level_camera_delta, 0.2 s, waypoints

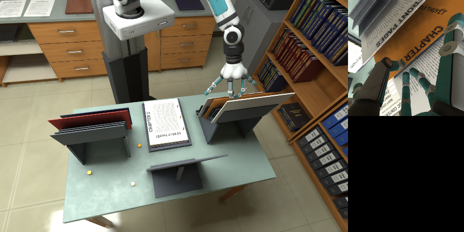R 312 621 557, 24 90 -37, 8 -40 -91, 18, tips 0 -17 146, 112 -37 130, 10 13 146, -10 14 147, -113 -36 129. Base. Camera 978, 6 82 57, 100 -8 0

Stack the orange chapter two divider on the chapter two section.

R500515503500500500499t500500500i502500498m501500501r500500500l500500500 B500500500
